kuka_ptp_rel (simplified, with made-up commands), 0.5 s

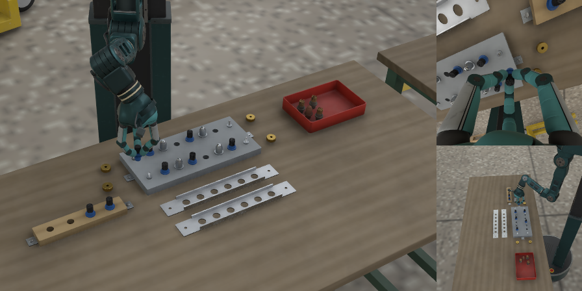R joints 9 -2 115 38 -97 116, 384 21 93, 1 -1 -100, -42 -91 0, 11, tips 0 -12 153, 13 7 152, -13 7 152. Torso joints 813. Base. Camera 1784 60 1229, -77 9 -63, 8 100 4

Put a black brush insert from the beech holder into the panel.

PTP_REL {A1 -16.64, A2 -10.64, A3 9.50, A4 0.07, A5 1.04, A6 -0.61}
GRIP(0.0)
